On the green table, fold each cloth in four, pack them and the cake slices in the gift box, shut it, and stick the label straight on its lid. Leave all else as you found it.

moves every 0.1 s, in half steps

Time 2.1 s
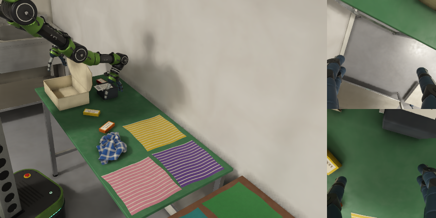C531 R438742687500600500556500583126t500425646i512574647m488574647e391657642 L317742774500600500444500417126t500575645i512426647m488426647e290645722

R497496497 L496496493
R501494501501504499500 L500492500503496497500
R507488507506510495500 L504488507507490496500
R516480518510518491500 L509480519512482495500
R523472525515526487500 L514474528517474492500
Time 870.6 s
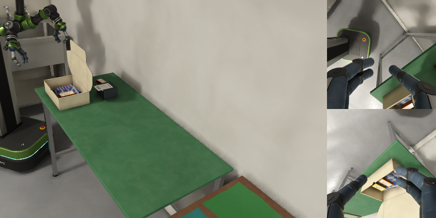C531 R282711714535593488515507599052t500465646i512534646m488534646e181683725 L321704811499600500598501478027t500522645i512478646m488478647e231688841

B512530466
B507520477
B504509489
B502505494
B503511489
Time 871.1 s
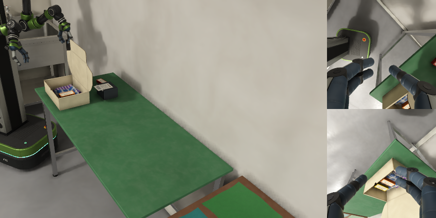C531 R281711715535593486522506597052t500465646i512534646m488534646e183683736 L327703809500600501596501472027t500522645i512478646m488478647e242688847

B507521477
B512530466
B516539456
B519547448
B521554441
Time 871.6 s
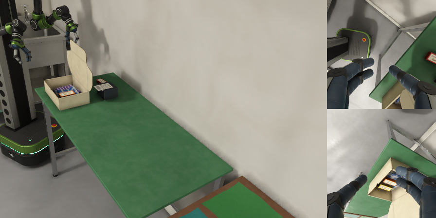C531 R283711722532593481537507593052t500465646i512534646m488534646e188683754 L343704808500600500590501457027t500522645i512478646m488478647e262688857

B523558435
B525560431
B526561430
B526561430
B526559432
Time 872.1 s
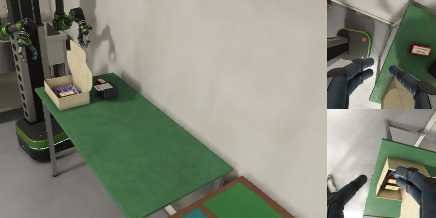C531 R288711731526593473559507580052t500465646i512534646m488534646e204683787 L368703799500600501576501435027t500522645i512478646m488478647e302688868

B524556436
B521552441
B518546448
B515538457
B512529467
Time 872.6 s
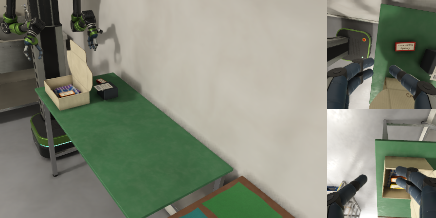C531 R294711737520593469573507568052t500465646i512534646m488534646e224683810 L385704789499600501563501422027t500522645i512478646m488478647e336688868

B508520477
B503511488
hold
hold
hold
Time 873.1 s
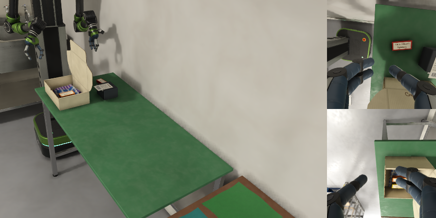C531 R294711738519593468576507565052t500465646i512534646m488534646e228683815 L388703786500600501559501420027t500522645i512478646m488478647e343688867

hold
hold
L506502500t500501500i500499500m500499500
L509508495500498500500t500510500i500491500m500491500
L512516486500496500500t500518500i500482500m500482500
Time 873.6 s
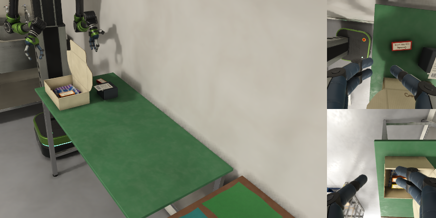C531 R295711738519593468576507565052t500465646i512534646m488534646e228683814 L389704785500600501560501420036t500527645i512474646m488474647e343688867

L521530475500494500500t500524500i500476500m500476500
L528540466499492499500t500527500i500473500m500473500
L533552462499490499500t500527500i500473500m500472500
L534556463497490500500t500522500i500478500m500478499
L531560466499490501500
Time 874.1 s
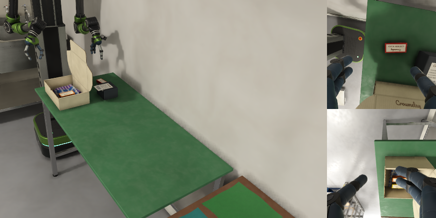C531 R294711738519593468576507565052t500465646i512534646m488534646e228683814 L394713779500600501564501423107t500563646i512439647m488438647e345689862

L528560469500492500500
L527562470499492499500
L527564473499492499500
L524568476
L522568477499494499500
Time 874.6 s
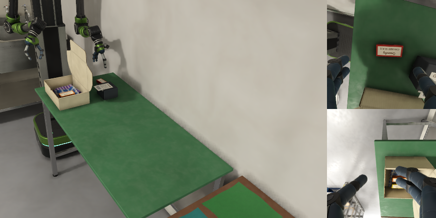C531 R294711738519593468576507565052t500465646i512534646m488534646e228683814 L401728772499600500569501427118t500569646i512433647m488433646e347689858

L519570480
L519570482499496499500
L516570482499496499500
L515568484500494500500
L512560486
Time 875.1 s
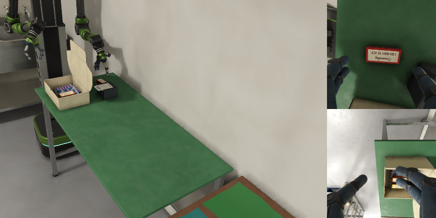C531 R294711738519593468576507565052t500465646i512534646m488534646e228683814 L404742768500600500571501430118t500569646i512433647m488433646e349689855

L509546492
L506528495499498499500
hold
hold
hold
hold
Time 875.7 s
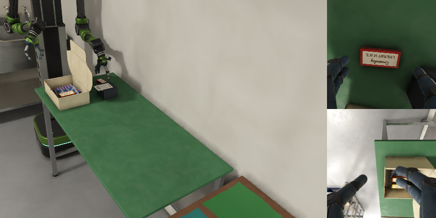C531 R294711738519593468576507565052t500465646i512534646m488534646e228683814 L406748766500600500572500431118t500569646i512433647m488433646e350689853

hold
Lt500498500i500502500m500502500
L500504503t500495501i500503501m500504501
L497508503t500498500i500501500m500501500
L497512503t500495501i500504501m500505501
L497512503t500501500i500499500m500501500
L499512501t500501499i500499499m500499500
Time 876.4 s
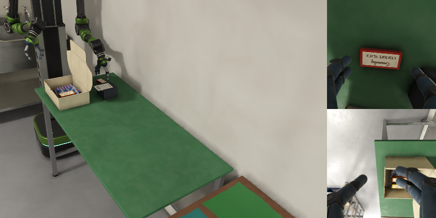C531 R294711738519593468576507565052t500465646i512534646m488534646e228683814 L406750766500600500572500431110t500564646i512437648m488437647e350689853

L499514501
L499514501
L499514501
L499512501
L499512501
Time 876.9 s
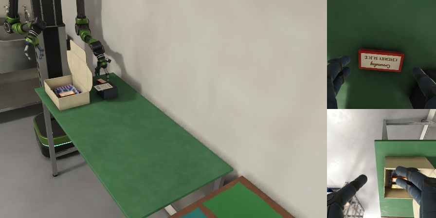C531 R294711738519593468576507565052t500465646i512534646m488534646e228683814 L405753766500600500572500431114t500566645i512435647m488435647e350689853

L499514501
L499514501
L499514501
L500512503
L500514503
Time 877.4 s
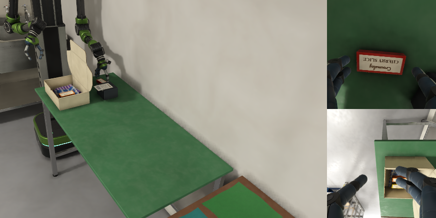C531 R294711738519593468576507565052t500465646i512534646m488534646e228683814 L405756766500600500572500431114t500566645i512435647m488435647e350689853

L500514503
L499514501
L499512501
L499512501
L499514501
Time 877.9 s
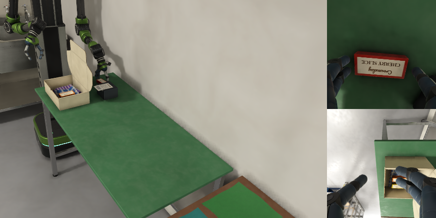C531 R294711738519593468576507565052t500465646i512534646m488534646e228683814 L405759766500600500572500431114t500566645i512435647m488435647e350689852

L499514501
L499514501
L499512501
hold
hold
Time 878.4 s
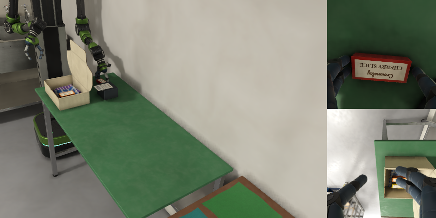C531 R294711738519593468576507565052t500465646i512534646m488534646e228683814 L405762766500600500572500431114t500566645i512435647m488435647e351689852

hold
Lt500498500i500502500m500501500
Lt500489500i500510500m500509500
Lt500488500i500512500m500511500
Lt500488500i500512500m500511500
Lt500499500i500501500m500505500
